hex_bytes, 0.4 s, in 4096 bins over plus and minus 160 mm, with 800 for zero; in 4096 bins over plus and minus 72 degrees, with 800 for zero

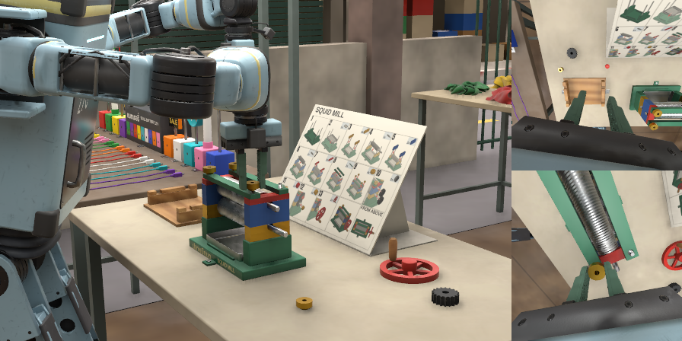R -14 357 1425, 0 100 0, 95 0 30, 27. L -43 225 1883, 0 100 0, 28 0 -96, 38. Base. Camera 544, 0 23 97, 100 2 0

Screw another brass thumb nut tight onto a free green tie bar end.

8008008007FC7FCCE2FFF800800800800800800A7A800800800
